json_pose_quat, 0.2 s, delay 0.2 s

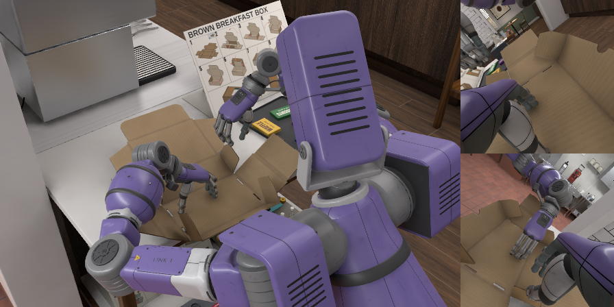R 551 -118 992, 6 -1 -100, 10 100 0, 23, tips 15 28 124, 21 66 125, 4 66 125, -12 67 122. L 518 39 877, 1 -2 -100, 1 100 -2, 88, tips 15 5 125, 21 -98 126, 4 -98 126, -13 -98 122. Base. Camera -320 569 1783, 63 -48 -60, -62 -79 -2
{"right": {"position": [0.551, -0.118, 0.992], "rotation": [0.032, 0.049, 0.998, -0.002], "gripper": 0.023, "thumb": [0.015, 0.028, 0.124], "index": [0.021, 0.066, 0.125], "middle": [0.004, 0.066, 0.125], "ring": [-0.012, 0.067, 0.122]}, "left": {"position": [0.518, 0.039, 0.877], "rotation": [0.003, 0.005, 1.000, -0.011], "gripper": 0.088, "thumb": [0.015, 0.005, 0.125], "index": [0.021, -0.098, 0.126], "middle": [0.004, -0.098, 0.126], "ring": [-0.013, -0.098, 0.122]}, "base": [0.000, 0.000, 0.000]}

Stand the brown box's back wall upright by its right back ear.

{"right": {"position": [0.570, -0.119, 0.918], "rotation": [0.025, 0.050, 0.998, -0.003], "gripper": 0.009, "thumb": [0.016, 0.039, 0.122], "index": [0.021, 0.058, 0.124], "middle": [0.004, 0.061, 0.124], "ring": [-0.012, 0.059, 0.122]}, "left": {"position": [0.518, 0.040, 0.869], "rotation": [-0.001, 0.005, 1.000, -0.013], "gripper": 0.086, "thumb": [0.016, 0.003, 0.125], "index": [0.021, -0.097, 0.125], "middle": [0.004, -0.099, 0.126], "ring": [-0.013, -0.099, 0.122]}}
